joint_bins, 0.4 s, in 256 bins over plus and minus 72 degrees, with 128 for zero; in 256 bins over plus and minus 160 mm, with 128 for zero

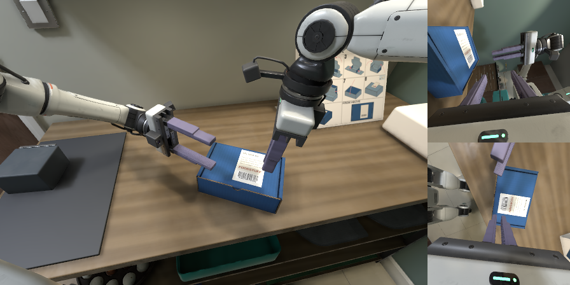R joints 116 11 -107 86 118 -76 -23, 457 10 156, 1 9 -100, 100 3 1, 13. L joints 101 49 -139 80 -157 -83 -40, 434 144 163, -23 -97 0, -2 0 100, 70. Torso joints 355. Base. Head 20 42. Camera 148 29 471, 70 26 -67, 34 -94 0

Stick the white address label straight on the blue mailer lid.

134 135 131 132 132 122 126 140 128 128 128 128 128 128 128 140 127 128 128 128 128 128
